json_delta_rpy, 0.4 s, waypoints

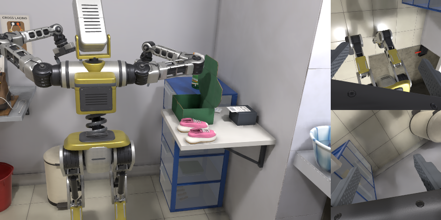R 306 -266 173, 8 19 -98, 34 92 21, 84. L 396 109 249, -10 -36 -93, -25 -89 38, 110. Base. Camera -1458 49 722, 90 -24 -37, -24 -97 5

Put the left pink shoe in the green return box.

{"right": {"position": {"x": -0.2, "y": -0.3, "z": 0.1}, "rotation": {"roll": 0.0, "pitch": 0.0, "yaw": -0.5}}, "left": {"position": {"x": -0.1, "y": 0.0, "z": 0.1}, "rotation": {"roll": 0.0, "pitch": -0.1, "yaw": 0.0}}, "base": {"forward": 34.6, "left": -3.4, "turn_left": -13.5}}
